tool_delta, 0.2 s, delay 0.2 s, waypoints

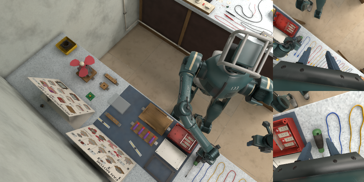R 430 1371 111, 0 100 0, 75 0 -66, 50. L 625 1065 146, 0 100 0, 97 0 -25, 50. Base. Camera 1422, 0 92 40, 100 0 0

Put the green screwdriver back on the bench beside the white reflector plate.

R500499419500500500500 L500500500500500500500 B500500500
